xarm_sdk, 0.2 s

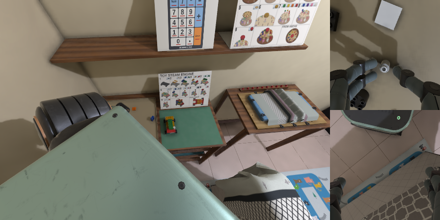R 103 -331 688, 0 0 -100, 97 26 0, 126, tips 0 -75 146, 12 74 147, -12 74 147. L 204 562 825, -9 10 -99, 90 -41 -13, 25, tips 0 21 145, 12 -21 146, -12 -20 146. Base. Head 44 56. Camera 102 50 1685, 40 39 -83, 69 -72 0
right.set_servo_cartesian([102.8, -330.9, 687.9, 180.0, 0.3, 104.9])
right.set_gripper_position(850)
right.move_thumb(0.0, -75.0, 145.6)
right.move_index(11.5, 73.7, 146.7)
right.move_middle(-11.5, 73.7, 146.7)
left.set_servo_cartesian([203.8, 562.2, 824.9, -172.7, -3.1, 65.1])
left.set_gripper_position(167)
left.move_thumb(0.0, 21.3, 145.3)
left.move_index(11.5, -20.7, 146.5)
left.move_middle(-11.5, -20.4, 146.3)
base.move(0.0, 0.0, 0.0)
head.move(43.9, 55.9)

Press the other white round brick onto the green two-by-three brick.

right.set_servo_cartesian([102.9, -330.8, 687.9, 180.0, 0.3, 104.9])
right.move_thumb(0.0, -74.9, 145.6)
right.move_index(11.5, 73.6, 146.8)
right.move_middle(-11.5, 73.6, 146.8)
left.set_servo_cartesian([203.8, 562.7, 824.8, -172.7, -3.2, 65.0])
left.set_gripper_position(131)
left.move_thumb(0.0, 17.3, 145.3)
left.move_index(11.5, -16.7, 146.5)
left.move_middle(-11.5, -17.4, 146.3)
head.move(43.7, 55.9)
